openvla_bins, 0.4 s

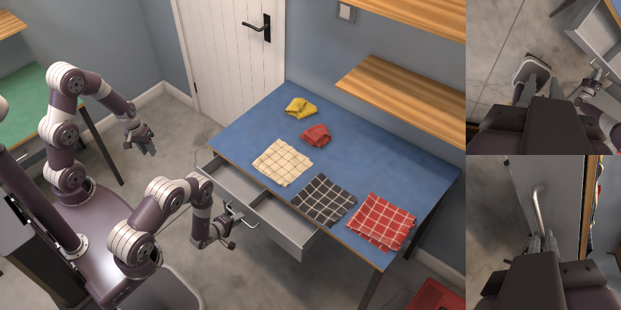R 30 260 1608, 69 -24 68, 22 -83 -51, 12. L -335 -15 1548, 23 65 72, 91 11 -39, 30. Base. Camera 2066, -9 -64 -76

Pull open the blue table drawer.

122 133 125 128 128 128 0 128 128 128 128 128 128 81 128 128 128
